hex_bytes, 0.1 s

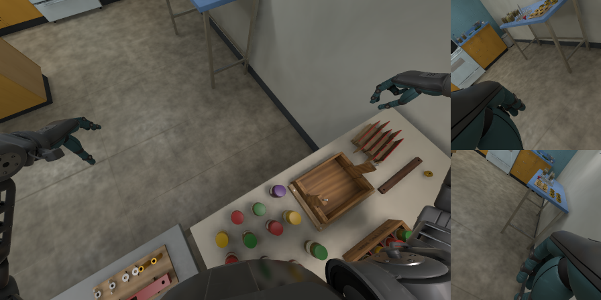R 513 417 318, -1 100 1, -43 -1 90, 12, tips 15 33 124, 23 60 125, 6 60 126, -10 40 66. L -411 433 178, 0 100 0, 18 0 -98, 96, tips 15 12 123, 21 -106 124, 4 -106 125, -13 -107 122. Base. Camera 1482, 0 94 34, 100 0 0

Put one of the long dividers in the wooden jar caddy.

71D74781E7FC7ED7DADDE800800800800800800800800800800800800800800800800800800000800800800800800800800800800800800800800800800
